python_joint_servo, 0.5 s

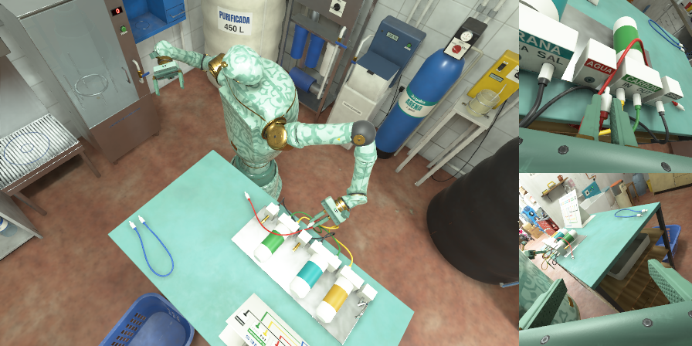R joints -11 52 50 133 -79 92 -51, 331 -287 217, 33 89 -31, 86 -41 -29, 110. L joints 49 140 -124 112 21 69 -149, 109 560 68, 84 -12 -54, 9 -93 35, 14. Torso joints 282. Base. Camera 636 741 1186, -36 -38 -85, -82 56 9
right.servo_j([-0.200, 0.904, 0.868, 2.320, -1.372, 1.609, -0.885])
right.gripper.move(0.110)
left.servo_j([0.849, 2.449, -2.171, 1.952, 0.367, 1.196, -2.604])
left.gripper.move(0.014)
torso.move(0.282)
base.move(0.000, 0.000, 0.000)

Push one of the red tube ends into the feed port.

left.servo_j([0.916, 2.417, -2.217, 1.982, 0.555, 1.020, -2.616])
left.gripper.move(0.000)
